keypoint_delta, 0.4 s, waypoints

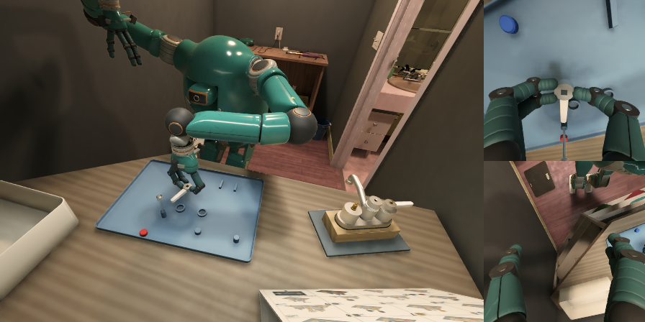R -427 235 870, 1 100 0, 83 -1 -55, 126, tips 0 -75 146, 12 74 147, -12 74 147. L -137 509 480, 0 100 -1, 82 -1 -57, 20, tips 0 20 129, 12 -17 131, -12 -17 131. Base. Camera 545, 4 63 78, 100 -7 0

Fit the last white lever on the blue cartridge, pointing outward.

R500500500 L629442466484500506517499499t500493496i500508497m500508497
